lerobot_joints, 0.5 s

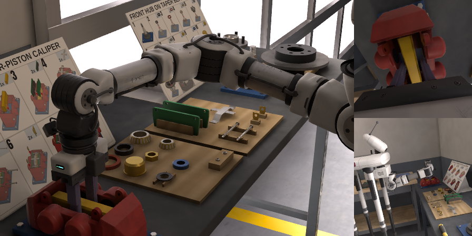R joints 2 100 -88 90 -79 92 -99, 643 377 951, 0 0 -100, 11 -99 0, 38. Torso joints 609. Base. Camera -45 1046 1536, 53 -75 -40, -82 -58 0
{"j1.pos": 2.5, "j2.pos": 100.5, "j3.pos": -88.1, "j4.pos": 89.9, "j5.pos": -79.4, "j6.pos": 92.0, "j7.pos": -98.5, "grip.pos": 35, "t1.pos": 609.1, "forward.pos": 0.0, "left.pos": 0.0, "turn_left.pos": 0.0}

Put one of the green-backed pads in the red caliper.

{"j1.pos": 4.4, "j2.pos": 103.3, "j3.pos": -85.0, "j4.pos": 89.6, "j5.pos": -76.6, "j6.pos": 95.0, "j7.pos": -99.9, "grip.pos": 35, "t1.pos": 609.1, "forward.pos": 0.0, "left.pos": 0.1, "turn_left.pos": 0.0}
